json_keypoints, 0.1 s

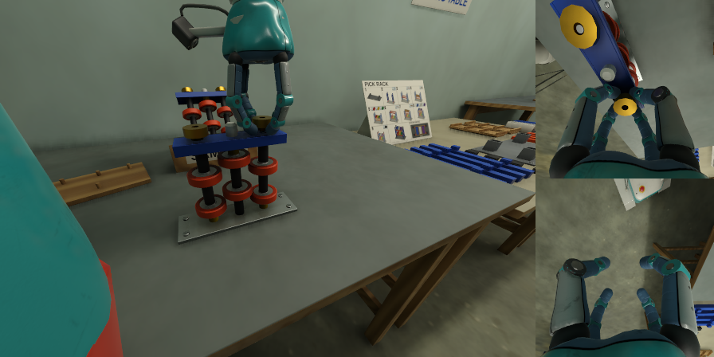R 355 -286 218, 0 0 -100, 94 33 0, 57, tips 0 -35 123, 35 0 123, 0 35 123, -35 0 123. L 324 249 155, 0 -4 -100, 7 100 -4, 22, tips 0 18 123, 17 0 123, 0 -17 123, -18 0 123. Base. Head 44 30. Camera 142 63 215, 62 60 -50, 69 -72 0
{"right": {"points": [355.5, -285.3, 338.1, 318.8, -298.4, 218.3, 391.4, -272.9, 218.0], "thumb": [0.0, -35.0, 122.7], "index": [35.4, 0.0, 122.8], "middle": [0.0, 35.3, 122.8], "ring": [-35.2, 0.0, 122.8]}, "left": {"points": [323.4, 253.6, 274.8, 325.0, 269.6, 154.0, 322.3, 228.1, 155.7], "thumb": [0.0, 18.0, 122.5], "index": [17.3, 0.0, 122.8], "middle": [0.0, -17.0, 123.0], "ring": [-17.5, 0.0, 123.0]}, "base": [0.0, 0.0, 0.000], "head": [0.767, 0.521]}

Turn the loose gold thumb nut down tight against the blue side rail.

{"right": {"points": [355.3, -285.6, 338.0, 318.6, -298.6, 218.2, 391.3, -273.2, 217.9], "thumb": [0.0, -35.1, 122.6], "index": [35.0, 0.0, 122.7], "middle": [0.0, 35.3, 122.7], "ring": [-35.3, 0.0, 122.7]}, "left": {"points": [323.3, 252.5, 276.6, 330.3, 260.1, 156.3, 317.3, 236.5, 157.1], "thumb": [0.0, 6.0, 117.5], "index": [0.3, 0.0, 114.7], "middle": [0.0, -0.2, 114.1], "ring": [-0.6, 0.0, 114.1]}, "base": [0.2, 0.0, 0.000]}
